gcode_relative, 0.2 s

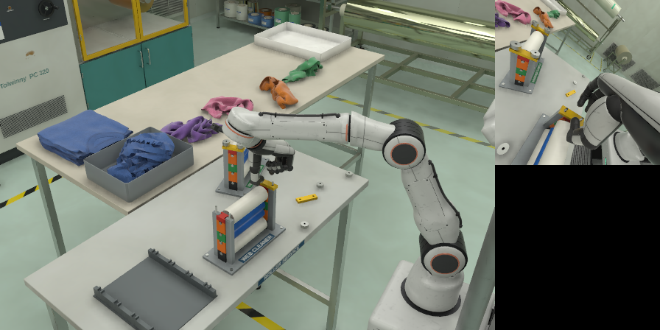R 595 51 197, -1 -3 -100, -16 -99 3, 17, tips 24 39 155, 25 94 157, 8 61 105, -14 57 94, -30 56 84. Base. Camera -46 1205 1103, 44 -71 -54, -85 -53 0

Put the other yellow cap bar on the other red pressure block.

G91 G1 X-7.5 Y-29.1 Z13.6 A0.1 B-0.1 C8.3 S17.1
